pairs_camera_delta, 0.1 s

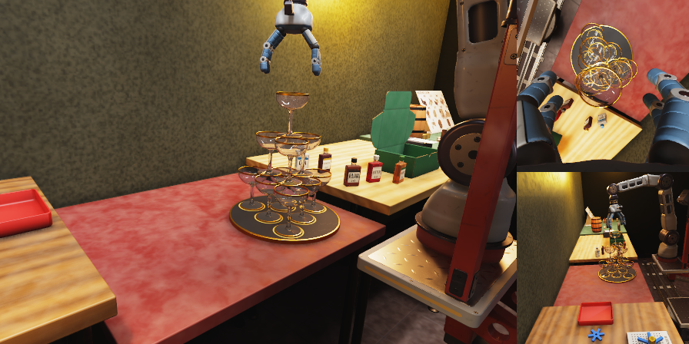R 82 -267 863, -7 98 17, -97 -11 23, 115, tips 19 -66 147, 18 64 147, -18 65 147, -18 -66 147. Camera 412, 5 -96 -28

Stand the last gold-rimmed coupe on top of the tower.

position x=-17 y=-14 z=-38 rotation rx=-0.2 ry=+0.0 rz=+0.0 grip=+11 thumb thumb_x=+0 thumb_y=-8 thumb_z=+0 index index_x=+0 index_y=+9 index_z=+0 middle middle_x=+0 middle_y=+9 middle_z=+0 ring ring_x=+0 ring_y=-8 ring_z=+0
